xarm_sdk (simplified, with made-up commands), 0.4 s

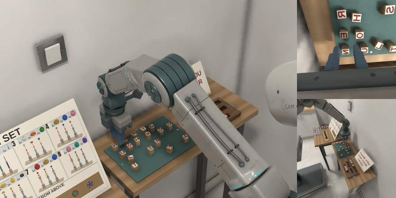R 674 -18 49, -1 0 -100, -100 2 1, 27. Base. Camera -171 533 1056, 59 -48 -64, -65 -76 -3
arm.set_servo_cartesian([674.1, -18.5, 49.0, 179.5, -0.1, -91.1])
arm.set_gripper_position(206)
base.move(0.0, 0.0, 0.0)

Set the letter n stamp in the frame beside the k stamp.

arm.set_servo_cartesian([676.6, -12.4, 43.9, 179.6, -0.1, -91.2])
